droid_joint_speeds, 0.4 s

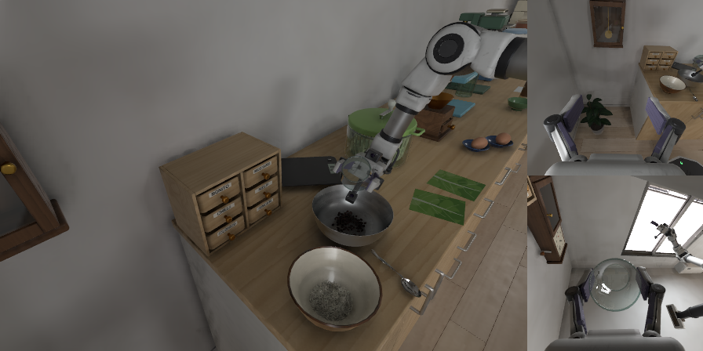R joints 105 53 87 72 -103 1, 512 -413 189, 48 81 34, -78 57 -24, 67. L joints 154 54 109 61 -33 42, 597 339 334, 66 -71 -24, -73 -68 0, 96. Torso joints 717. Camera 665 86 535, 7 -82 -56, -100 -5 -6

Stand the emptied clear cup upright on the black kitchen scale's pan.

[0.21, 0.13, -0.02, -0.30, 0.35, 0.01, 0.40, 0.00, 0.00, 0.00, 0.00, 0.00, 0.00, 0.00, 0.000]
